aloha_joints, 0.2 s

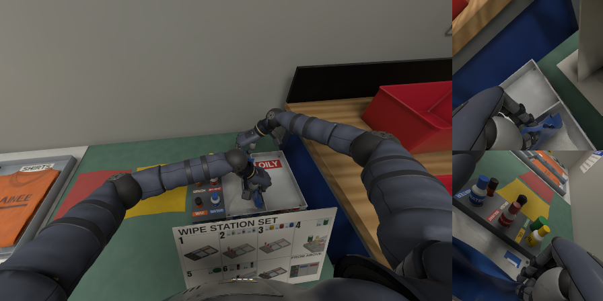R joints 69 37 -88 67 118 -57 -75, 576 -153 101, 0 4 -100, 1 100 4, 0, tips 15 32 125, 22 47 125, 4 46 125, -13 47 122, -28 49 109. L joints 57 4 -85 87 63 -58 -11, 394 -169 92, 0 7 -100, 1 100 7, 0, tips 16 -38 124, 22 -52 126, 4 -51 125, -13 -48 122, -27 -49 110. Torso joints 800. Base. Head -8 50. Camera 126 -11 687, 64 -9 -77, -14 -99 0
[0.990, 0.066, -1.478, 1.518, 1.092, -1.013, -0.185, 0.00, 0.016, -0.038, 0.124, 0.022, -0.052, 0.126, 0.004, -0.051, 0.125, -0.013, -0.048, 0.122, -0.027, -0.049, 0.110, 1.208, 0.637, -1.543, 1.168, 2.067, -1.001, -1.310, 0.00, 0.015, 0.032, 0.125, 0.022, 0.047, 0.125, 0.004, 0.046, 0.125, -0.013, 0.047, 0.122, -0.028, 0.049, 0.109, 0.800, 0.000, 0.000, 0.000, -0.137, 0.874]

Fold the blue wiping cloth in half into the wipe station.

[0.986, 0.080, -1.493, 1.521, 1.085, -1.025, -0.186, 0.00, 0.017, -0.049, 0.120, 0.021, -0.043, 0.123, 0.004, -0.048, 0.124, -0.012, -0.047, 0.121, -0.028, -0.050, 0.110, 1.178, 0.612, -1.529, 1.143, 2.074, -0.982, -1.333, 0.00, 0.016, 0.046, 0.120, 0.020, 0.040, 0.122, 0.004, 0.043, 0.123, -0.013, 0.048, 0.122, -0.028, 0.049, 0.109, 0.800, 0.000, 0.000, 0.000, -0.135, 0.873]
